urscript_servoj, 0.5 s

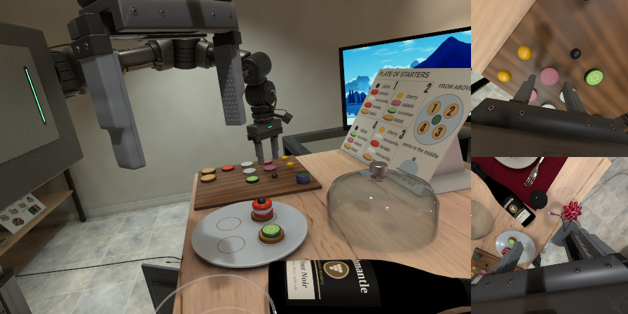R joints 137 31 -115 122 -69 34 -141, 431 -212 305, 0 0 -100, -64 -77 0, 110. L joints 100 44 -122 80 -66 12 72, 569 429 51, 0 0 -100, -81 -58 0, 54. Torso joints 803. Base. Camera 464 -451 349, 0 95 -30, 99 -5 -15
servoj([2.3883, 0.5349, -2.0022, 2.1310, -1.2102, 0.5930, -2.4606]) # right
rq_move(0) # right
servoj([1.7427, 0.7614, -2.1376, 1.3885, -1.1523, 0.2051, 1.2523]) # left
rq_move(130) # left
set_torso([0.803])
set_base([0.000, 0.000, 0.0000])

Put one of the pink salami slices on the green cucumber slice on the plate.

servoj([1.7413, 0.7575, -2.1369, 1.3875, -1.1514, 0.2039, 1.2557]) # left
set_base([0.000, 0.000, -0.0001])
